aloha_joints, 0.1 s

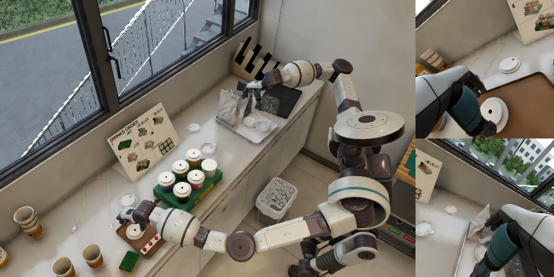R joints 148 82 -115 125 -115 92 -101, 584 -470 340, 0 -1 -100, 77 -64 0, 116, tips 21 -10 153, 30 126 155, 6 126 155. L joints 86 28 -50 45 57 -57 -1, 1009 331 70, -1 -1 -100, -99 17 1, 75, tips 21 -10 153, 30 -106 155, 6 -106 155. Torso joints 501. Base. Camera 431 1090 1579, 18 -68 -71, -96 -27 1
[1.500, 0.482, -0.878, 0.780, 0.988, -0.987, -0.020, 0.63, 0.021, -0.010, 0.153, 0.030, -0.106, 0.155, 0.006, -0.106, 0.155, 2.585, 1.438, -2.008, 2.188, -2.016, 1.600, -1.763, 0.98, 0.021, -0.010, 0.153, 0.030, 0.126, 0.155, 0.006, 0.126, 0.155, 0.501, 0.000, 0.000, 0.000]

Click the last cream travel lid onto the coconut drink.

[1.499, 0.482, -0.877, 0.773, 0.984, -0.979, -0.025, 0.63, 0.021, -0.010, 0.153, 0.030, -0.106, 0.155, 0.006, -0.106, 0.155, 2.585, 1.438, -2.008, 2.188, -2.015, 1.599, -1.764, 0.98, 0.021, -0.010, 0.153, 0.030, 0.126, 0.155, 0.005, 0.127, 0.154, 0.501, 0.000, 0.000, 0.000]
